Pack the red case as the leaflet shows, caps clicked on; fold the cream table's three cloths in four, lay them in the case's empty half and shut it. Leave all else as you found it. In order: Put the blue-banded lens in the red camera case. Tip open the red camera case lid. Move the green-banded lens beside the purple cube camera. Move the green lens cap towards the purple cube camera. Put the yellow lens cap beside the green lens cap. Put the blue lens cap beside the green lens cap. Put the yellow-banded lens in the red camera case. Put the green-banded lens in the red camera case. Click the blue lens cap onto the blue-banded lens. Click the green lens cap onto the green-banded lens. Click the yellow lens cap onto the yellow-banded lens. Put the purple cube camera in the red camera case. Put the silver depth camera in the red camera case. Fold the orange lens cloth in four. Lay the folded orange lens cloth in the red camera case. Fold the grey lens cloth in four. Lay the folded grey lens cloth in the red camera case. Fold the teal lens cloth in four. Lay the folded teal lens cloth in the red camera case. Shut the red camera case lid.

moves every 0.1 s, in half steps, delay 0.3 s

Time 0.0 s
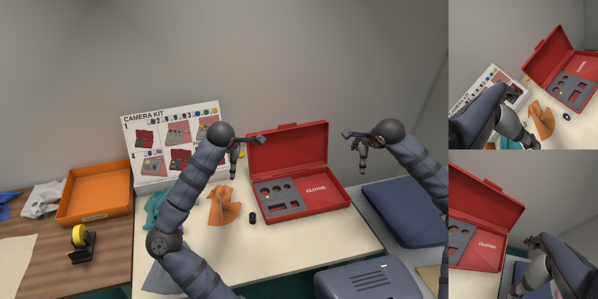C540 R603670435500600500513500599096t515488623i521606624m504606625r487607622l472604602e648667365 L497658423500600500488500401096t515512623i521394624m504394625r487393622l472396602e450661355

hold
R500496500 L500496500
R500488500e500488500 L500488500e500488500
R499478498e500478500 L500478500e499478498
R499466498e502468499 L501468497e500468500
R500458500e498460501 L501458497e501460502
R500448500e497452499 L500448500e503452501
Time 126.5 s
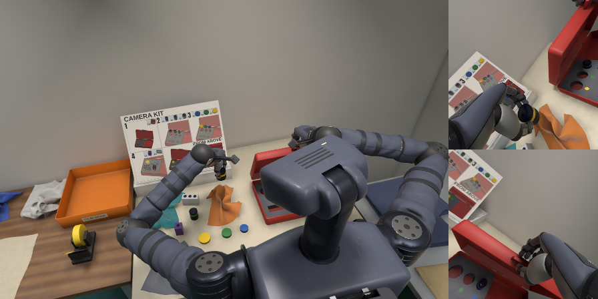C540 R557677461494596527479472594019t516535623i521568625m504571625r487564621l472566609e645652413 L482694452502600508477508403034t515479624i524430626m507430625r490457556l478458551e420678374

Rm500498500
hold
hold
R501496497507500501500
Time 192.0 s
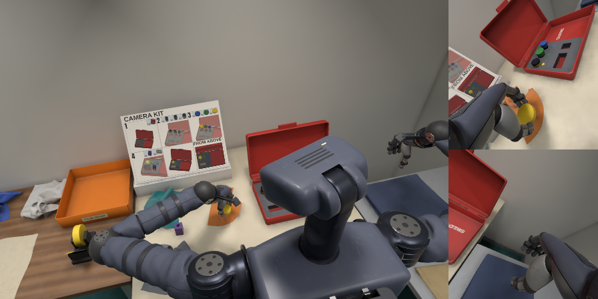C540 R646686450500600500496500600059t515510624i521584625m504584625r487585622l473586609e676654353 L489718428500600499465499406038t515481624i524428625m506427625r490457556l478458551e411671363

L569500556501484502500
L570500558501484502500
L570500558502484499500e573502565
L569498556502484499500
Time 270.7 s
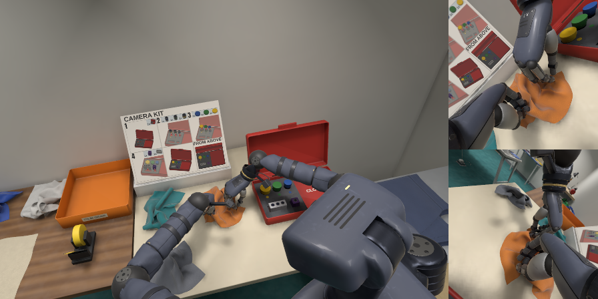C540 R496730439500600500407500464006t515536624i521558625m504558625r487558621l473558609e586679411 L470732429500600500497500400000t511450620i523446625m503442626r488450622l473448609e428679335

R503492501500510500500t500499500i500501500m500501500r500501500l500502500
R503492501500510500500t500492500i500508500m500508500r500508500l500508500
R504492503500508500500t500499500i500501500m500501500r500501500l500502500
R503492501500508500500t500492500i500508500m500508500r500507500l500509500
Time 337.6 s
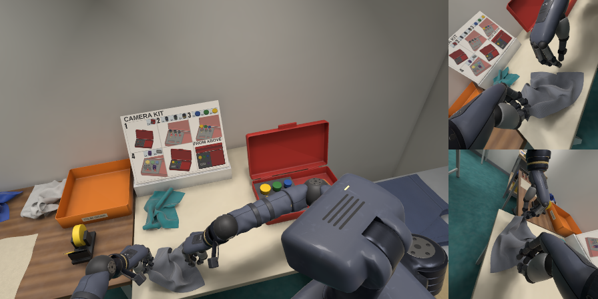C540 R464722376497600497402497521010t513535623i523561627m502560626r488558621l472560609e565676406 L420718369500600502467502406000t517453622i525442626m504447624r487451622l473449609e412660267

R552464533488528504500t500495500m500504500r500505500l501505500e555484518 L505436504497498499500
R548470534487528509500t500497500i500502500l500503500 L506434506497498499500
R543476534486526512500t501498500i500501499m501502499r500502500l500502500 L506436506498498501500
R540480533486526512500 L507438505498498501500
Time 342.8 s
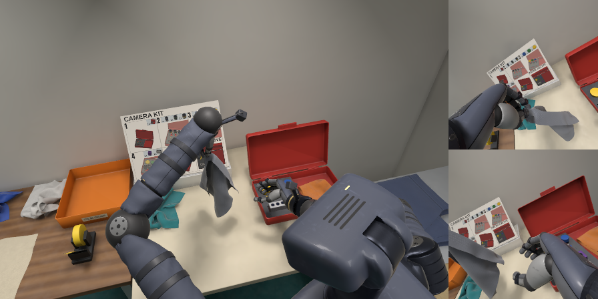C540 R517692420415547524527500596039t515519624i521574625m504574625r488575622l472577609e625696397 L475648424500600500541500409000t517453622i526443626m504447624r487451622l473449609e437632345

hold
hold
hold
hold
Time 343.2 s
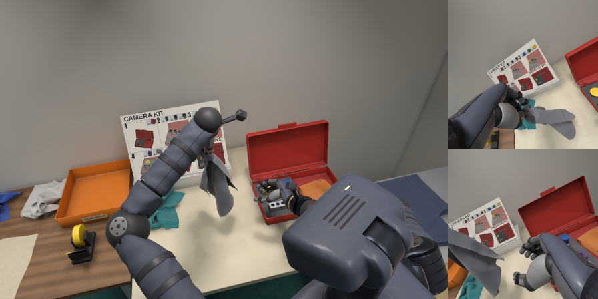C540 R517692420415547524527500596039t515519624i521574625m504574625r488575622l472577609e625696397 L475648424500600500541500409000t517453622i526443626m504447624r487451622l473449609e437632345

hold
hold
hold
hold
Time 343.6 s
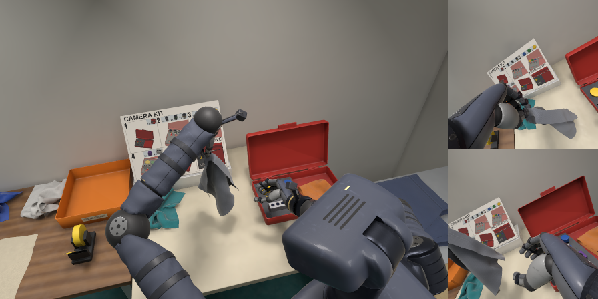C540 R517692420415547524527500596039t515519624i521574625m504574625r488575622l472577609e625696397 L475648424500600500541500409000t517453622i526443626m504447624r487451622l473449609e437632345

hold
hold
hold
hold
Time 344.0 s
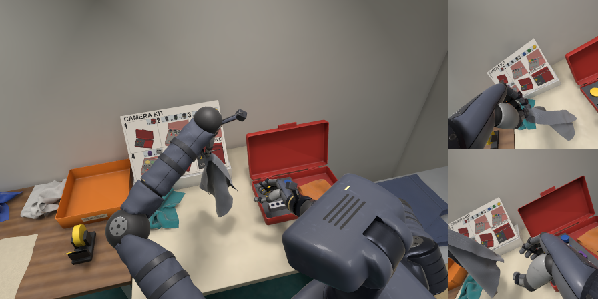C540 R517692420415547524527500596039t515519624i521574625m504574625r488575622l472577609e625696397 L475648424500600500541500409000t517453622i526443626m504447624r487451622l473449609e437632345

hold
hold
hold
hold
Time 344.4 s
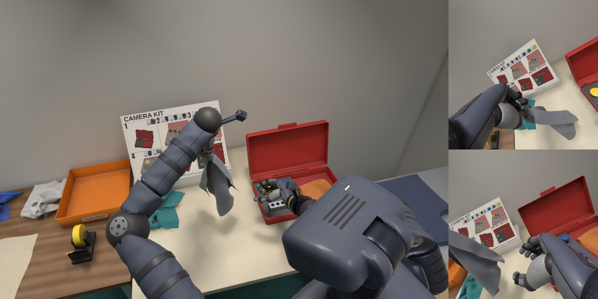C540 R517692420415547524527500596039t515519624i521574625m504574625r488575622l472577609e625696397 L475648424500600500541500409000t517453622i526443626m504447624r487451622l473449609e437632345

hold
hold
hold
hold
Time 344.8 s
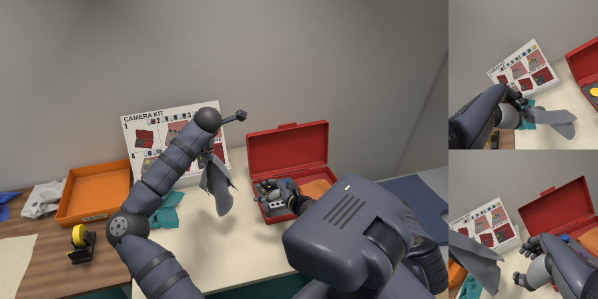C540 R517692420415547524527500596039t515519624i521574625m504574625r488575622l472577609e625696397 L475648424500600500541500409000t517453622i526443626m504447624r487451622l473449609e437632345

hold
hold
hold
hold
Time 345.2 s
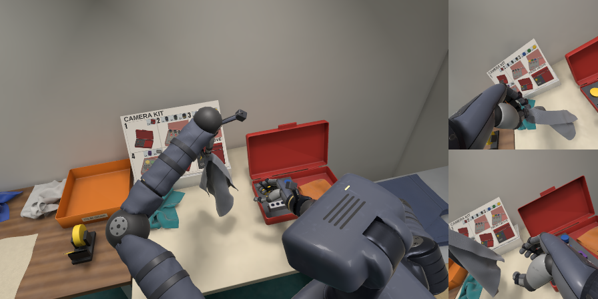C540 R517692420415547524527500596039t515519624i521574625m504574625r488575622l472577609e625696397 L475648424500600500541500409000t517453622i526443626m504447624r487451622l473449609e437632345

hold
hold
hold
hold
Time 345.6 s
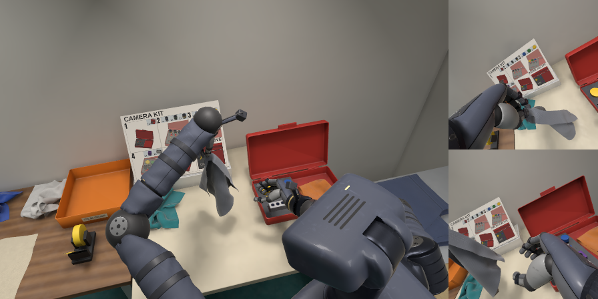C540 R517692420415547524527500596039t515519624i521574625m504574625r488575622l472577609e625696397 L475648424500600500541500409000t517453622i526443626m504447624r487451622l473449609e437632345

hold
hold
hold
hold
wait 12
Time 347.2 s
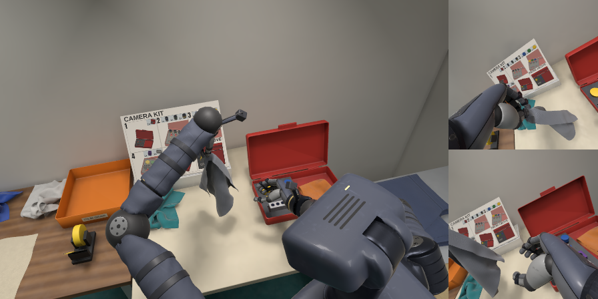C540 R517692420415547524527500596039t515519624i521574625m504574625r488575622l472577609e625696397 L475648424500600500541500409000t517453622i526443626m504447624r487451622l473449609e437632345

hold
hold
hold
hold
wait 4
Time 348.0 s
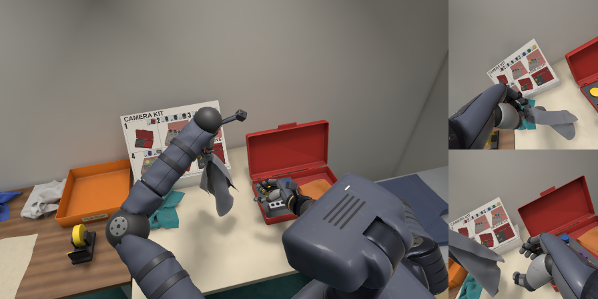C540 R517692420415547524527500596039t515519624i521574625m504574625r488575622l472577609e625696397 L475648424500600500541500409000t517453622i526443626m504447624r487451622l473449609e437632345

hold
hold
hold
hold
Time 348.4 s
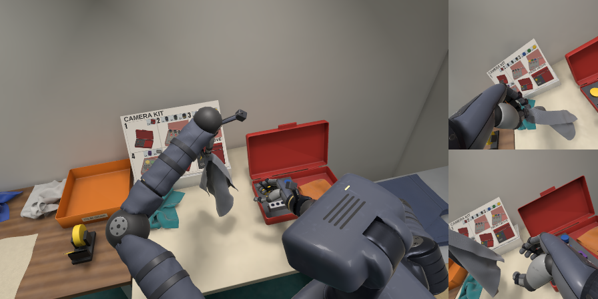C540 R517692420415547524527500596039t515519624i521574625m504574625r488575622l472577609e625696397 L475648424500600500541500409000t517453622i526443626m504447624r487451622l473449609e437632345

hold
hold
hold
hold
hold
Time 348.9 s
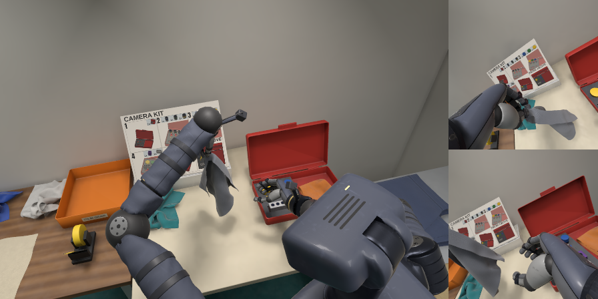C540 R517692420415547524527500596039t515519624i521574625m504574625r488575622l472577609e625696397 L475648424500600500541500409000t517453622i526443626m504447624r487451622l473449609e437632345

hold
hold
hold
hold
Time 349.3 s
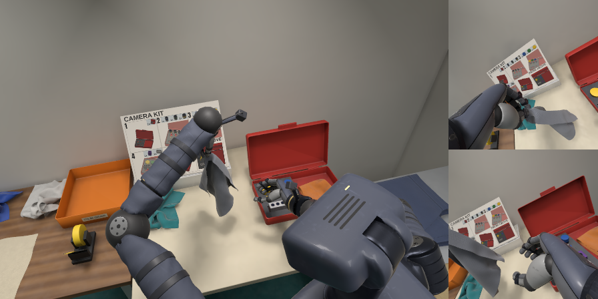C540 R517692420415547524527500596039t515519624i521574625m504574625r488575622l472577609e625696397 L475648424500600500541500409000t517453622i526443626m504447624r487451622l473449609e437632345

hold
hold
hold
hold
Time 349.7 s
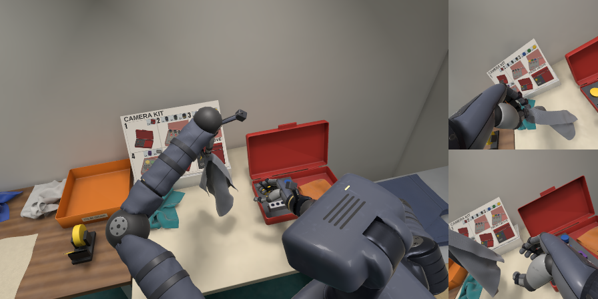C540 R517692420415547524527500596039t515519624i521574625m504574625r488575622l472577609e625696397 L475648424500600500541500409000t517453622i526443626m504447624r487451622l473449609e437632345

hold
hold
hold
hold
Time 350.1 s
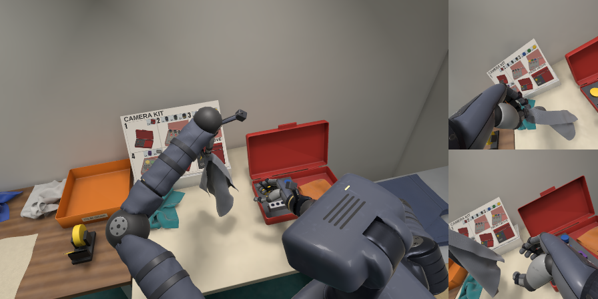C540 R517692420415547524527500596039t515519624i521574625m504574625r488575622l472577609e625696397 L475648424500600500541500409000t517453622i526443626m504447624r487451622l473449609e437632345

hold
hold
hold
hold
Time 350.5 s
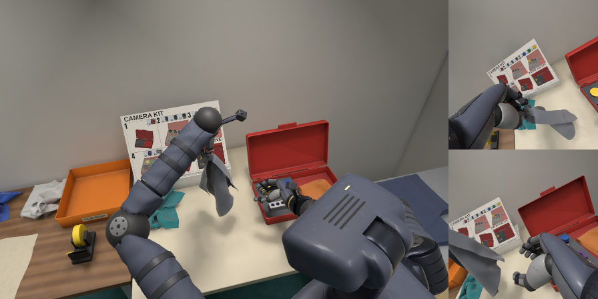C540 R517692420415547524527500596039t515519624i521574625m504574625r488575622l472577609e625696397 L475648424500600500541500409000t517453622i526443626m504447624r487451622l473449609e437632345

hold
hold
hold
hold
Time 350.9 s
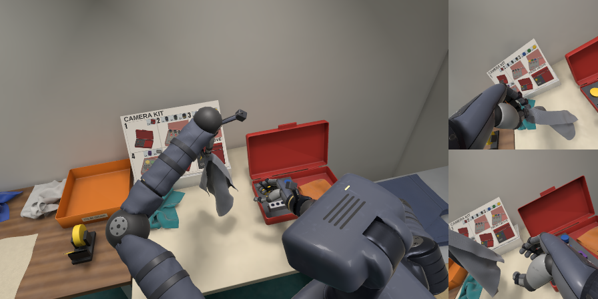C540 R517692420415547524527500596039t515519624i521574625m504574625r488575622l472577609e625696397 L475648424500600500541500409000t517453622i526443626m504447624r487451622l473449609e437632345

hold
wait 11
R490500498502506499500
R478500498506512499500
R470502498508516498500 L500500500500498500500
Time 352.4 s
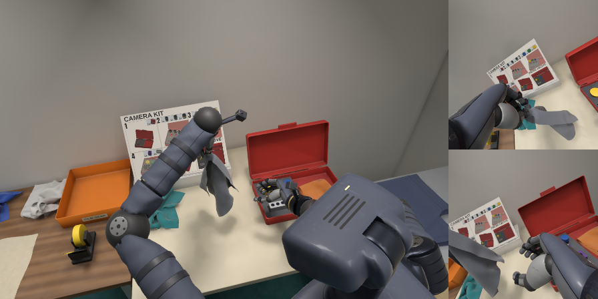C540 R517692420415547524527500596039t515519624i521574625m504574625r488575622l472577609e625696397 L475648424500600500541500409000t517453622i526443626m504447624r487451622l473449609e437632345

R463502499511520499500t500501500r500499500
R461500496511522499500e415520507
R461502496511522499500i499499500l500499500e417514506
R462502500511520499500m500499500 Le498496496
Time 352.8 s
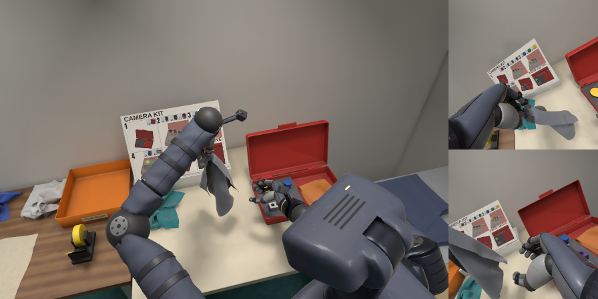C540 R511692420419546536538494592039t515520624i521574625m504574625r488575622l472577609e613701398 L476648424500600500541500409000t517453622i526443626m504447624r487451622l473449609e438632345

R463502506508518498500i500499500m501500500r500499500l500498500
R469502514506510499500t500505500i500497500m500498500l500499500
R474504523t500502500i500499500r500498500l500499500
R478504527500500500500t501506499i500496499r500499500l500499500
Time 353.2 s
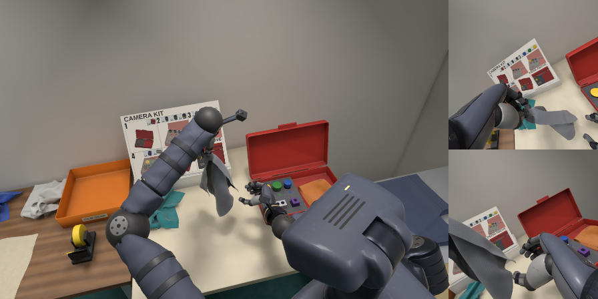C540 R503693421426544551551487585038t515520624i521573625m504574625r488574622l472576609e596704399 L476648424500600500541500409000t517453622i526443626m504447624r487451622l473449609e437631345

R480504527t500499500i501500500m500499500r500499500
R484504520i500501500
R489502513
R495500507
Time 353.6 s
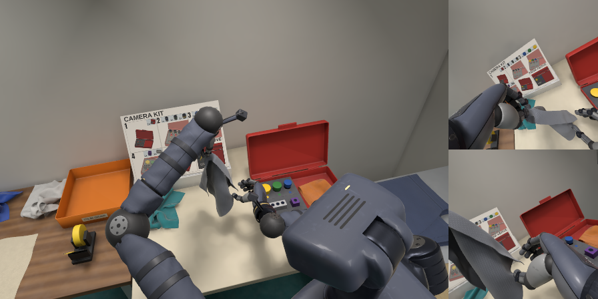C540 R498694426427543552552486584031t515525624i521570625m504572625r488572622l472574609e592704399 L476648424500600500541500409000t517453622i526443626m504447624r487451622l473449609e437631345

hold
hold
hold
hold
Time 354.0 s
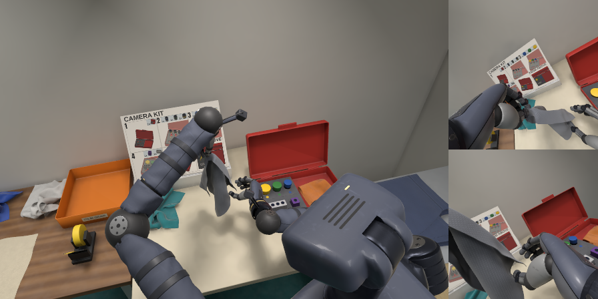C540 R496694428427543552552486584034t515523624i521572625m504572625r488572622l472574609e592703399 L476648424500600500541500409000t517453622i526443626m504447624r487451622l473449609e437631345

Rt500504500i500495500m500495500r500495500l500495500
hold
Rt500504500i500495500m500495500r500495500l500495500
Rt500503500i500495500m500495500r500495500l500495500
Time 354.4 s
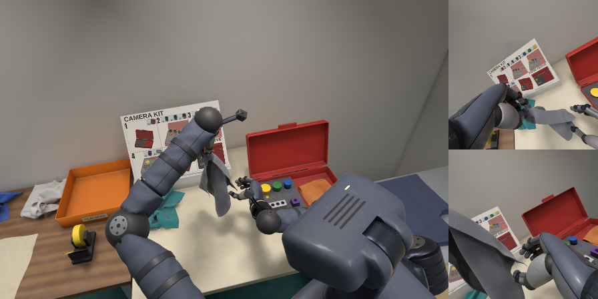C540 R496694428427543552552486584032t515523624i521571625m504571625r488571622l472573609e592703399 L476648424500600500541500409000t517453622i526443626m504447624r487451622l473449609e437631345

Rt500503500i500495500m500495500r500495500l500495500
Rt500503500i500495500m500495500r500495500l500495500
Rt500504500i500495500m500495500r500495500l500495500
Rt500504500i500495500m500495500r500495500l500495500
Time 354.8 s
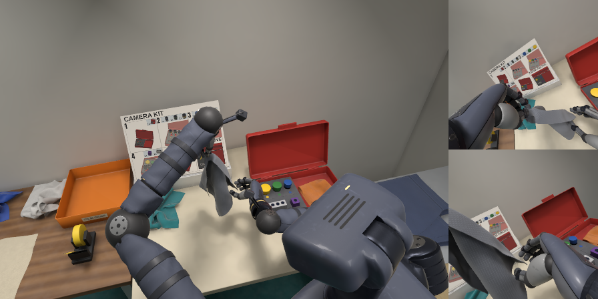C540 R497694428427543552552486584021t515528624i521564625m504564625r488564622l472566609e592703399 L476648424500600500541500409000t517453622i526443626m504447624r487451622l473449609e437631345

Rt500504500i500495500m500495500r500495500l500495500
Rt500504500i500495500m500495500r500495500l501495500
Rt500504500i500495500m500495500r500495500l501495500
Rt500504500i500494500m500495500r500495500l500495500
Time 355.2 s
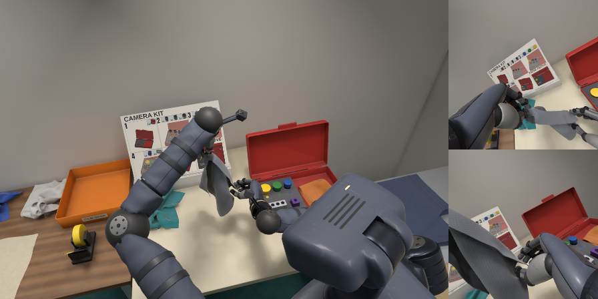C540 R497694428427543552552486584010t515532624i521558625m504557625r488558622l472560609e592703399 L476648424500600500541500409000t517453622i526443626m504447624r487451622l473449609e437631345

Rt500504500i500494500m500495500r500495500l500495500
Rt500504500i500494499m500494500r500495500l500495500
Rt500504500i500495498r500495500l500495500
Rt500506500
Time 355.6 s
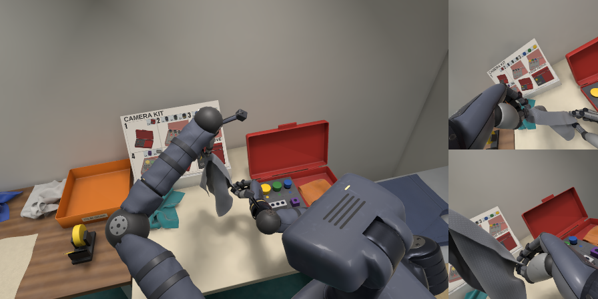C540 R497694428427543552552486584000t515537624i521552626m504551626r488552622l472554609e592703399 L476648424500600500541500409000t517453622i526443626m504447624r487451622l473449609e437631345

Rt500507500
Rt501510497i499495498m500496498
Rt503523490i498487495m501492496
Rt505534482i497480491m501489494
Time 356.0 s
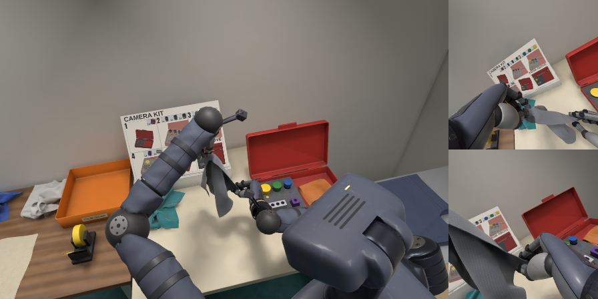C540 R497694428427543552552486584000t515537626i521551626m504549626r487547622l472549609e592703399 L476648424500600500541500409000t517453622i526443626m504447624r487451622l473449609e437631345

Rt505537481i498479490m502489494
Ri498479490
hold
hold
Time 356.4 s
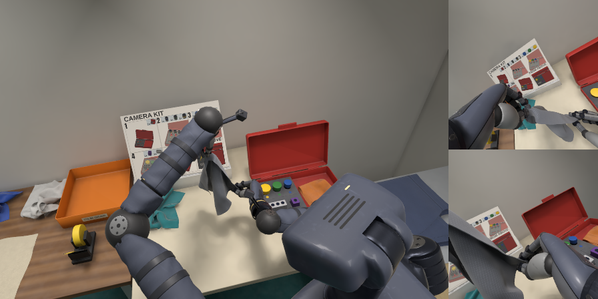C540 R497694428427543552552486584000t514540624i522549625m504548626r488547622l472549609e592703399 L476648424500600500541500409000t517453622i526443626m504447624r487451622l473449609e437631345

hold
hold
hold
hold
